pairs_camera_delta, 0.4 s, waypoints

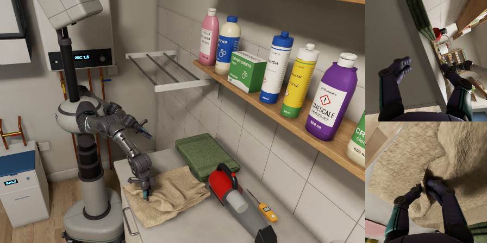R -142 309 1054, 9 88 47, 8 -48 88, 2, tips 0 -8 97, 8 5 98, -8 5 98. L -193 73 1451, 73 45 -51, -23 -54 -81, 45, tips 0 29 96, 8 -28 97, -8 -28 97. Camera 843, 6 -86 -51

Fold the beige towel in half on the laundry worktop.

R: position x=+1 y=-12 z=-37 rotation rx=-7.3 ry=+1.7 rz=-2.8 grip=-2 thumb thumb_x=+0 thumb_y=+24 thumb_z=-16 index index_x=+0 index_y=-20 index_z=-12 middle middle_x=+0 middle_y=-19 middle_z=-12 | L: position x=+0 y=+0 z=+0 rotation rx=+0.0 ry=+0.0 rz=-0.2 grip=+1 thumb thumb_x=+0 thumb_y=+0 thumb_z=+0 index index_x=+0 index_y=+0 index_z=+0 middle middle_x=+0 middle_y=+0 middle_z=+0
